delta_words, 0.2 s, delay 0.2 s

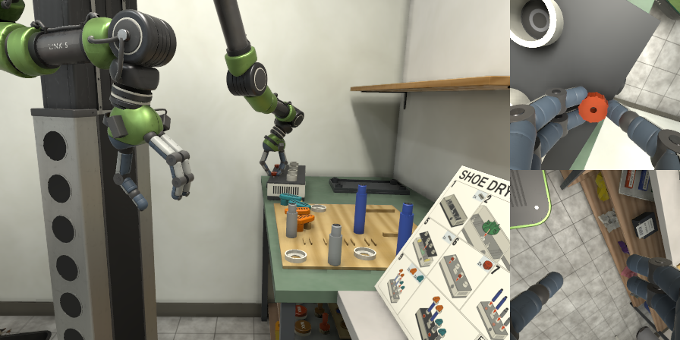R -149 157 546, 35 93 -12, 88 -37 -31, 60, tips 0 -39 145, 12 38 146, -12 38 146. L 79 302 1401, 1 100 0, -97 1 -23, 15, tips 0 17 145, 12 -15 146, -12 -14 147. Base. Camera 396, 0 21 98, 100 -1 0

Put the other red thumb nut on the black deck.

R right 0 open 1t500500500i500500500m500500500 L left 1 up 1 away 2 cw 58 tipleft 1 close 14t500488496i500510496m500513495 B500500500
